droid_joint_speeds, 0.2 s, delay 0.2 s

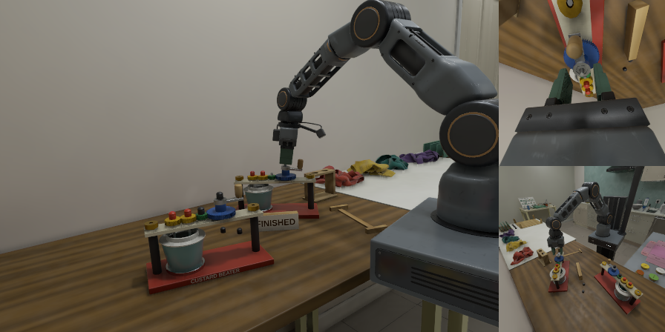R joints 11 37 84 7 53 126, 594 -90 183, 11 8 -99, -63 78 -1, 37. Torso joints 576. Base. Camera -54 691 365, 71 -68 -19, -70 -71 -6

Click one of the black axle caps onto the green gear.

[-0.41, 0.15, -0.13, -0.16, 0.03, 0.49, 0.68, 0.000, 0.000, 0.000, 0.00]
